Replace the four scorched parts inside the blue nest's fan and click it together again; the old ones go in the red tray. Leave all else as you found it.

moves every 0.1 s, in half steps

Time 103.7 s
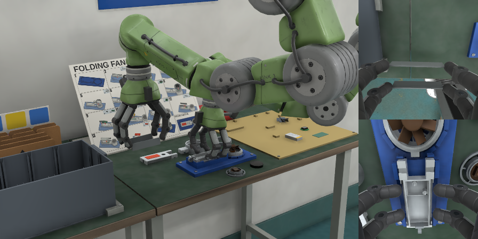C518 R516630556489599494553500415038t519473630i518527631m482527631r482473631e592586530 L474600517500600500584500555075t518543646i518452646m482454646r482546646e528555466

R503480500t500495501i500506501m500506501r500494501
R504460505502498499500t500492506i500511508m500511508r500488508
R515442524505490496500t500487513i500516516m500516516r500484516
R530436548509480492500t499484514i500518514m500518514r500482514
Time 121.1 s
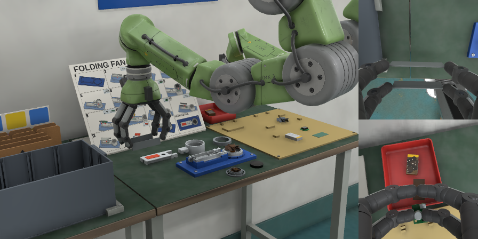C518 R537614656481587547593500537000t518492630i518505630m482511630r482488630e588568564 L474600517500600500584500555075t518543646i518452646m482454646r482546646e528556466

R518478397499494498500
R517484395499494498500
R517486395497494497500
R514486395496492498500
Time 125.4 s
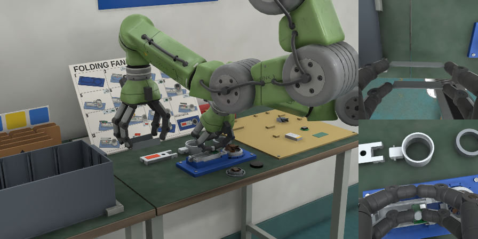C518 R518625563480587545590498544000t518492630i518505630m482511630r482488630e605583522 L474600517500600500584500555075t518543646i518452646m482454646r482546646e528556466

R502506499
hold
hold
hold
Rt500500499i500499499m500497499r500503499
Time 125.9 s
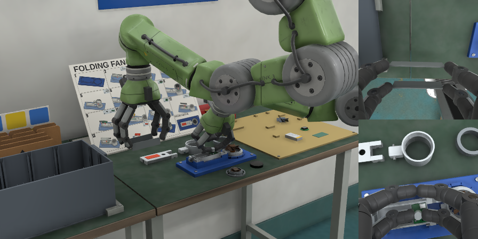C518 R518626563480587545590498544000t518492630i518505630m482511630r482488630e605583522 L474600517500600500584500555075t518543646i518452646m482454646r482546646e528556466

Rt500497500i500504500m500500499r500501499
Rt500493501i500510501m500504500r500497500
Rt500492501i500511501m500505500
Rr500496500
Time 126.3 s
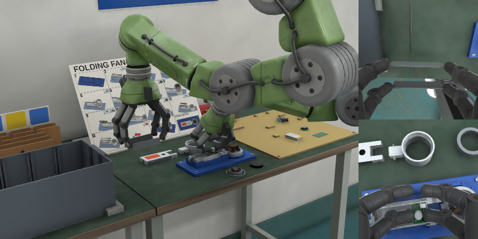C518 R518625563480587545590498544011t518486631i518513631m482514630r482486630e605583522 L474600517500600500584500555075t518543646i518452646m482454646r482546646e528556466

Ri500504500r500498500
Rt500500499i500501500
Rt500501500
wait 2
R500480500t500494500i500505500m500505500r500494500
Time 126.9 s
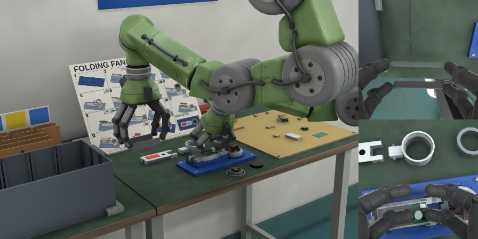C518 R518625563480587545590498544016t518484631i518516631m482516631r482484631e605583522 L474600517500600500584500555075t518543646i518452646m482454646r482546646e528556466

R505460503499504498500t500491500i500508500m500508500r500492500
R527450519494518499500
R553456539489534499500
R576472557482548500500r500498500
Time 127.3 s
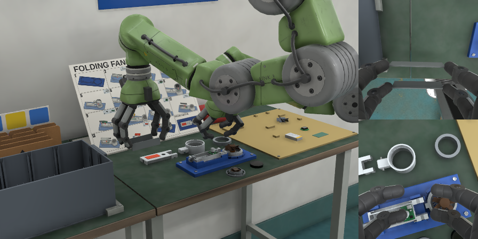C518 R525616568487590542596500529032t518476631i518524631m482524631r482476631e605581522 L474600517501600500584499555075t518543646i518452646m482454646r482546646e528556466

R590488568477558498500
R598498574477564498500
R600500573477564498500
R606500565479564499500
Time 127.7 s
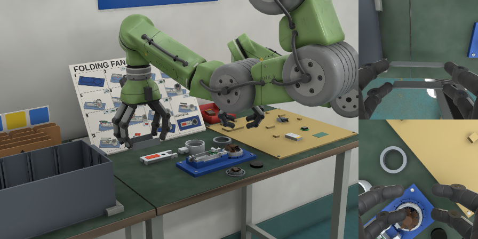C518 R545616583503596528599501484033t518475631i518524631m482524631r482476631e605579525 L474600517501600500584500555075t518543646i518452646m482454646r482546646e528556466

R611500556478562502500
R617500543481562508500
R620500535482562510500
R622500531483562511500
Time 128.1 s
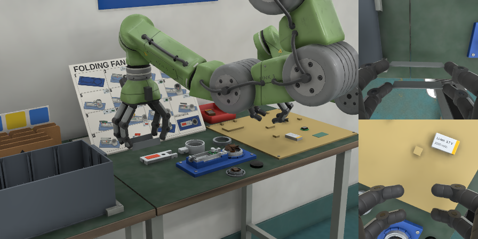C518 R570616591506599512582502443033t518475631i518524631m482524631r482476631e610578526 L474600517501600500584500555075t518543646i518452646m482454646r482546646e528556466

R624502530483560511500
R619512531485554510500
R613524533488544507500
R601542533493526504500
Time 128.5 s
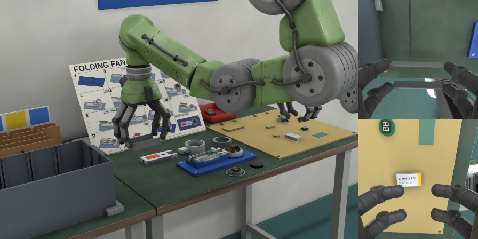C518 R593619598500600500558501418033t518475631i518524631m482524631r482476631e613578526 L474600517501600500584500555075t518543646i518452646m482454646r482546646e528556466

R584554532497510500500
R559550524
R540536516
R521518506
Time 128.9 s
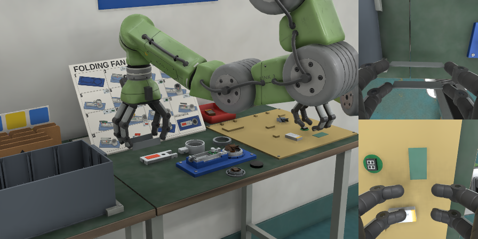C518 R604628603500600499556499417033t518475631i518524631m482524631r482476631e614581528 L474600517500600500584500555075t518543646i518452646m482454646r482546646e528556466

hold
hold
hold
hold
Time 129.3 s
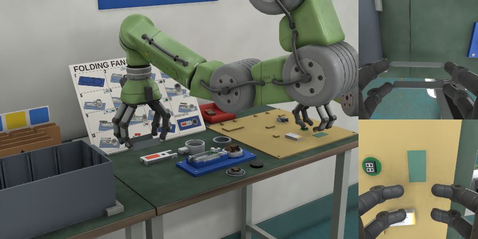C518 R605628602500600500556500417033t518475631i518524631m482524631r482476631e614581528 L474600517500600500584500555075t518543646i518452646m482454646r482546646e528556466

R505516503
R509532505
R509540505
R508536504501502502500
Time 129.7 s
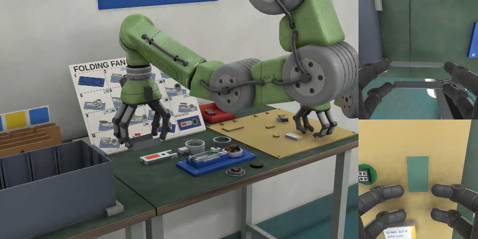C518 R606635604500600499556499417033t518475631i518524631m482524631r482476631e614582528 L474600517500600500584500555075t518543646i518452646m482454646r482546646e528556466

R506522501
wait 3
R500504497
Ri500501501m500501501
hold
Ri500502501
hold
Rm500502501
Rt500503500i500498501m500498501r500502501
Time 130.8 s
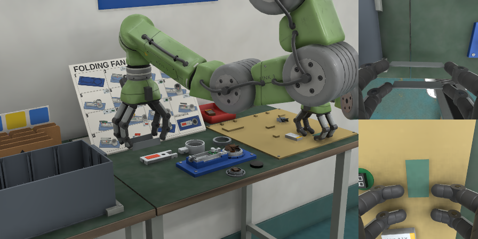C518 R606636604500600500555500417032t518476630i518524630m482524630r482476630e614583528 L474600517500600500584500555075t518543646i518452646m482454646r482546646e528556466

Rt500505500i500496500m500496500r500505500
hold
Rt500503500i500495500m500495500r500505500
Rt500502501i500496501m500496501r500504501
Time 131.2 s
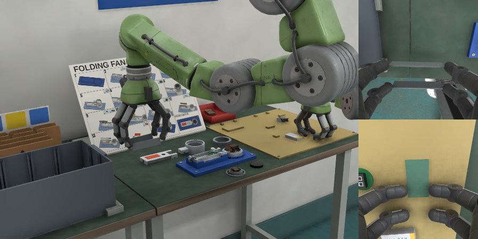C518 R606637604500600500555500417024t518480630i518520630m482520630r482480630e614583528 L474600517500600500584500555075t518543646i518452646m482454646r482546646e528556466

Ri500496501m500496501r500504501
Rt500498500i500500501m500499500r500500501
Rt500500499i500497499m500498499r500502499
Rt500502498i500495498m500497498r500503498
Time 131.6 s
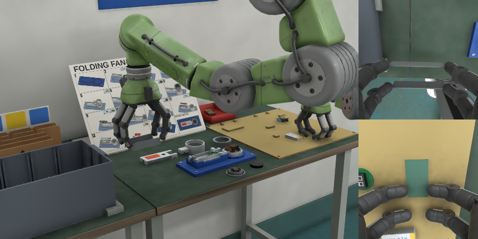C518 R606637604500600500555500417022t518480630i518518630m482517630r482483630e614583528 L474600517500600500584500555075t518543646i518452646m482454646r482546646e528556466

Rt500504499i500494498m500495498r500505498
hold
Rr500503499
hold
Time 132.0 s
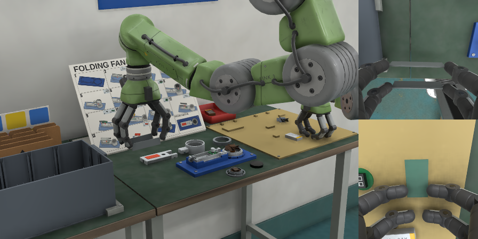C518 R606637604500600500555500417022t518481630i518518630m482512628r482488628e614583528 L474600517500600500584500555075t518543646i518452646m482454646r482546646e528556466

hold
R502498499
R502492499
R502484499
R500480497
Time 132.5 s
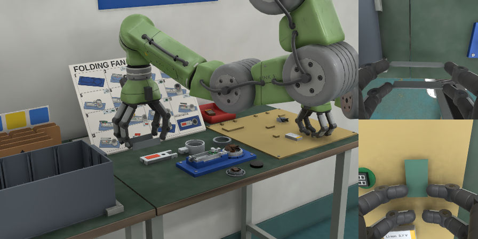C518 R606635604500600500555500417021t518480631i518518630m482512628r482488628e614583528 L474600517500600500584500555075t518543646i518452646m482454646r482546646e528556466

R500484497
hold
hold
hold
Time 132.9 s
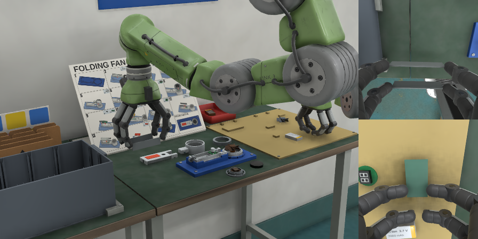C518 R606633604500600500555500417021t518480631i518518630m482512628r482488628e614582528 L474600517500600500584500555075t518543646i518452646m482454646r482546646e528556466

R500478500
R493456498
R460448489498500504500
R422454479498500507500
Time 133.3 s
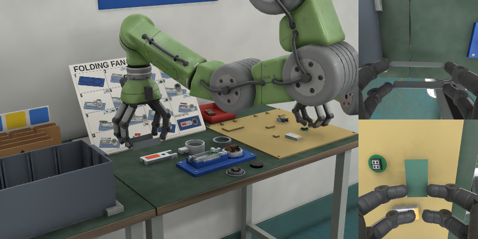C518 R603626603499600500555500417021t518480631i518518631m482512628r482488628e614581529 L474600517500600500584500555075t518543646i518452646m482454646r482546646e528556466

R393464472496500511500
R381474469496502514500
R375480469496502514500
R375480466496502514500
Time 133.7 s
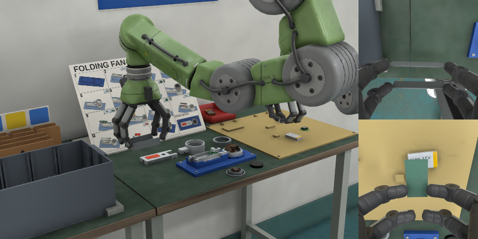C518 R576620597490600497555503416021t518480631i518518631m482512628r482488628e611580530 L474600517500600500584500555075t518543646i518452646m482454646r482546646e528556466

R377480462494502515500
R380480457496502517500
R384478443496502517500
R390478430496502517500
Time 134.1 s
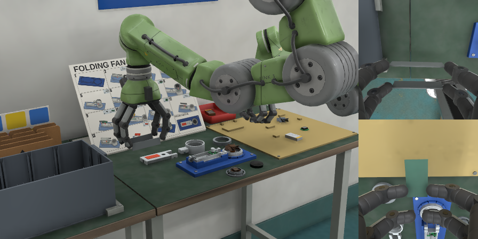C518 R551616586481598495553506415021t518480631i518518630m482512628r482488628e607581532 L474600517500600500584500555075t518543646i518452646m482454646r482546646e528556466

R395480424496500517500
R396478422496500517500
R396480422494502515500
R396482422494502515500
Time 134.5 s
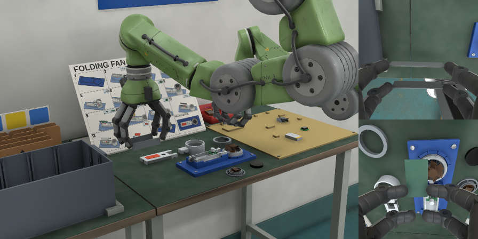C518 R529612571471595492552509415021t518480631i518518630m482512628r482488628e602583531 L474600517500600500584500555075t518543646i518452646m482454646r482546646e528556466

R400496417496502511500
R406510412498500507500
R415526414
R429536427
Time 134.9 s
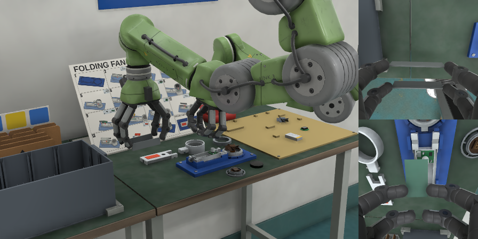C518 R510615553468595491551509415021t518480631i518518630m482512628r482488628e596584529 L474600517500600500584500555075t518543646i518452646m482454646r482546646e528556466

R457544455
R483542483
R499528496
hold
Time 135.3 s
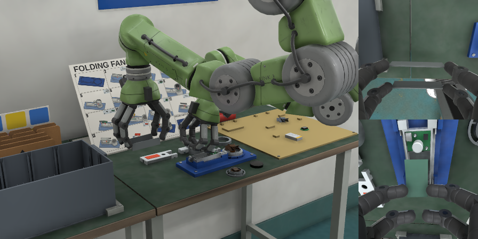C518 R506622549468594491551509415021t518480631i518518631m482512628r482488628e595585528 L474600517500600500584500555075t518543646i518452646m482454646r482546646e528556466

R503502500
hold
R502500499500500503500
R502502499498500504500
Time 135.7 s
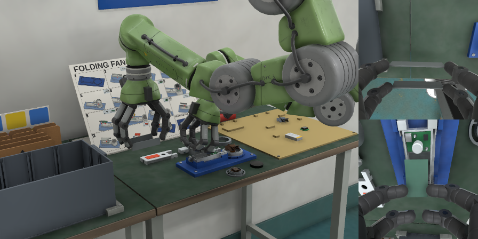C518 R506623549467594491551510415021t518480631i518518631m482512628r482488628e595585528 L474600517501600500584500555075t518543646i518452646m482454646r482546646e528556466

R504506499497500505500
R504508499498500504500
R504506499
hold
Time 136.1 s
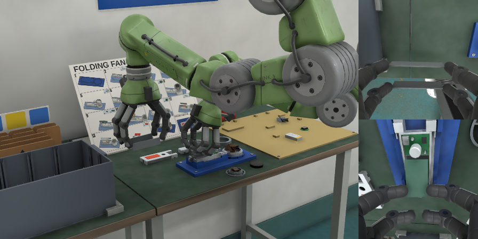C518 R506624549465593490551510414021t518480631i518518631m482512628r482488628e597586527 L474600517500600500584500555075t518543646i518452646m482454646r482546646e528556466

R503500497
hold
hold
R502502499499498498500
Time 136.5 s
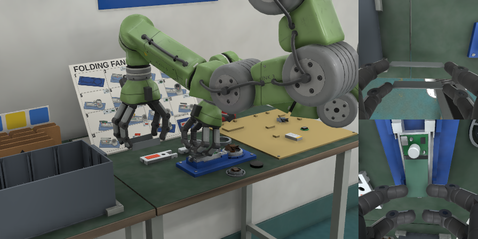C518 R506624549465593490551510415021t518480631i518518631m482512628r482488628e597586527 L474600517500600500584500555075t518543646i518452646m482454646r482546646e528556466

R502504499496498498500
R500504500495498497500
R501504502495498497500
R504504502493496495500
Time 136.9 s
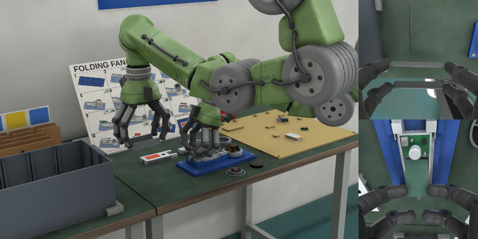C518 R506625549467593486553505415021t518480631i518518630m482512628r482488628e596585528 L474600517500600500584500555075t518543646i518452646m482454646r482546646e528556466

R504504502493496495500
R503504500495498494500
R503504500499498493500
R503504500502500493500
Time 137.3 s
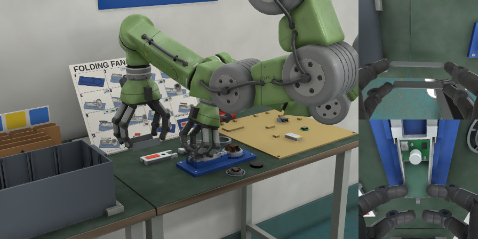C518 R507627549472594483555501416021t518480631i518518631m482512628r482488628e593585529 L474600517500600500584500555075t518543646i518452646m482454646r482546646e528556466

R500502500503500495500
R502502499503500495500
R502500499
R502498499500500500500
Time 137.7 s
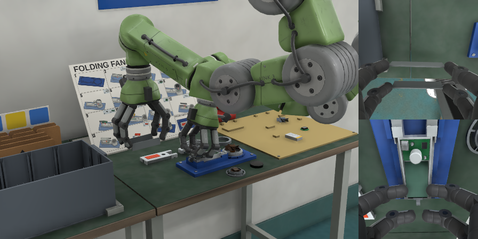C518 R507627549475595484554500416021t518480631i518518631m482512628r482488628e592584530 L474600517501600500584500555075t518543646i518452646m482454646r482546646e528556466

hold
R503498500
Rt500503498i500496499
Rt500501499i500499499
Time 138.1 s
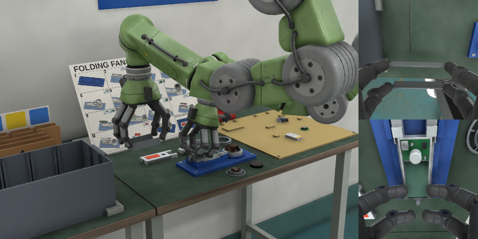C518 R507627549475595484554500416021t518481631i518518631m482512628r482488628e592584530 L474600517500600500584500555075t518543646i518452646m482454646r482546646e528556466

Rt500499500i500501500m500501500r500499500
Rt500498500m500502500r500498500
Rt500497500i500502500m500503500r500497500
Rt500495500i500506500m500509501r500490501
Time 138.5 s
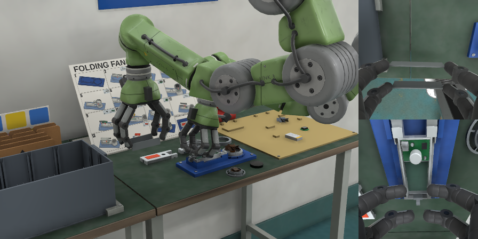C518 R507627549475595484554500416024t518479631i518519631m482514628r482487628e592584530 L474600517500600500584500555075t518543646i518452646m482454646r482546646e528556466

Rt500497500i500505500m500509502r500491502
Rt500499500r500492502
hold
Rm500502501
hold
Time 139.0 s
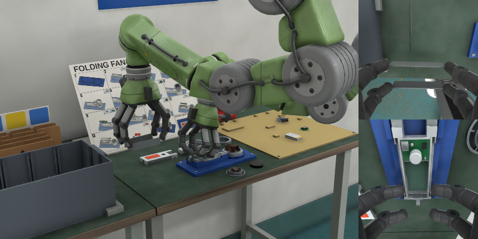C518 R507627549475595484554500416031t518476631i518524631m482523631r482477630e592584530 L474600517500600500584500555075t518543646i518452646m482454646r482546646e528556466

hold
hold
R502480499t500499500i500501500m500502500r500498500
R505458503500502500500
R522444520500516497500
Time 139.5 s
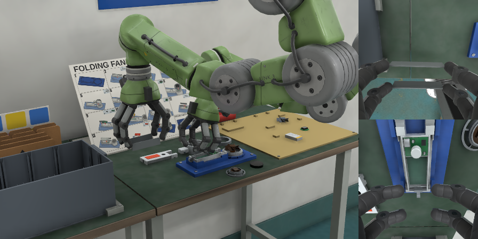C518 R507623550474595484554500416032t518476631i518524631m482524631r482476630e592583530 L474600517501600500584500555075t518543646i518452646m482454646r482546646e528556466

R545448541502532493500i500501500
R570466562502546490500
R585486577503558487500
R593498584501564486500
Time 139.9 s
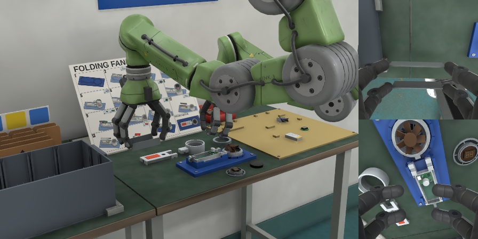C518 R522615564477597494520499402034t518475631i518525631m482525631r482475630e597583530 L474600517501600500584499555075t518543646i518452646m482454646r482546646e528556466

R593500584501566486500
R595500580500566484500
R600502573500564484500
R606502565497564484500
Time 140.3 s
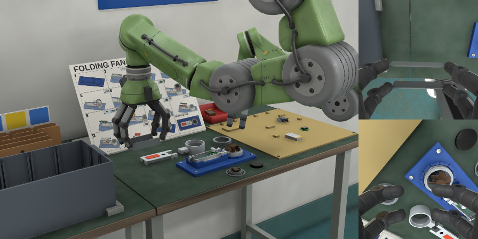C518 R542616580486599503474499403034t518475631i518525631m482525631r482475630e603583530 L474600517501600500584499555075t518543646i518452646m482454646r482546646e528556466

R613500557496566485500
R614500553494566487500
R616502554494564487500
R613512554494560487500
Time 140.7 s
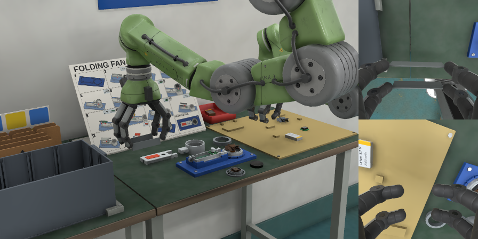C518 R566616592495600502434498425034t518475631i518525631m482525631r482475630e607582530 L474600517500600500584500555075t518543646i518452646m482454646r482546646e528556466

R607524554494552490500
R595542551496532493500
R578554547
R557550534
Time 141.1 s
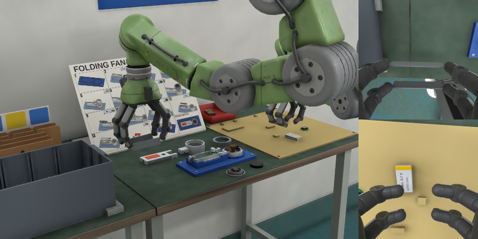C518 R584625602499600500421499439034t518475631i518525631m482525631r482475630e610584533 L474600517500600500584500555075t518543646i518452646m482454646r482546646e528556466

R539536522
R520518512
hold
hold
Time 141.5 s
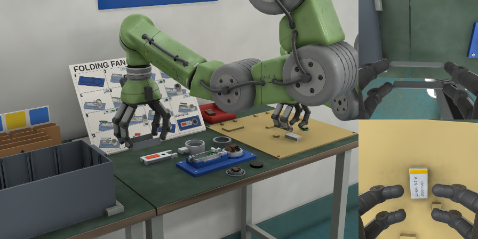C518 R587628605500600500421500439034t518475631i518525631m482525631r482475630e610585533 L474600517500600500584500555075t518543646i518452646m482454646r482546646e528556466

hold
hold
R502500496
Re502474496
hold
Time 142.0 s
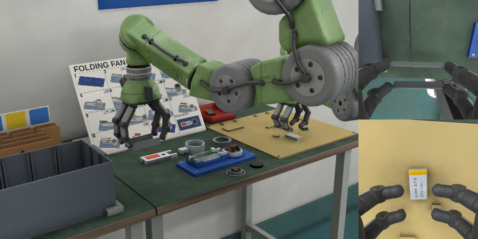C518 R587628604500600500421500439034t518475631i518525631m482525631r482475630e611585533 L474600517500600500584500555075t518543646i518452646m482454646r482546646e528556466

hold
R505510491i500499500
R508520485
R510526487
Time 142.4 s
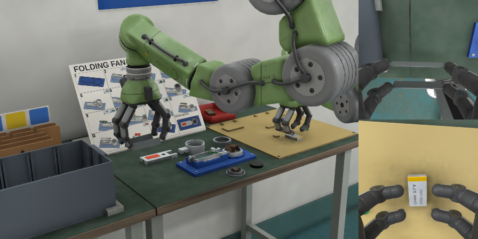C518 R588631602500600500421500439033t518475631i518524631m482525631r482475630e611586531 L474600517500600500584500555075t518543646i518452646m482454646r482546646e528556466

R508526491
R503518495
hold
hold
hold
